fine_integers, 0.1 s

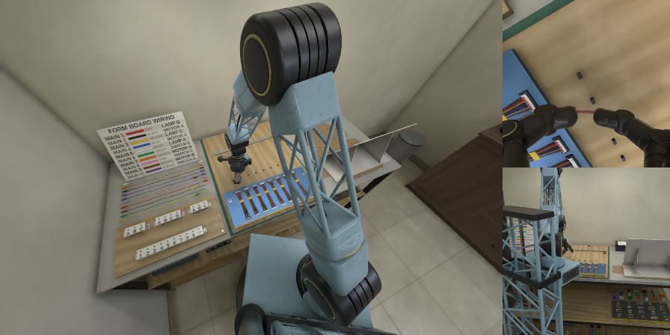R 515 336 53, 2 1 -100, 100 -1 2, 19, tips 0 -23 157, 30 115 165, 0 19 160, -30 116 164. Base. Head 7 54. Camera 13 213 828, 59 7 -81, 12 -99 0
51505,33601,5327,22244,22111,292,1865,0,-2293,15731,3034,11532,16463,0,1902,15959,-3034,11565,16426,0,0,0,1182,9376

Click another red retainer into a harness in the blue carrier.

48452,31328,5309,25861,17661,79,1711,0,-2226,15691,3034,11526,16469,0,1768,15902,-3034,11588,16369,7,2,1,1173,9369
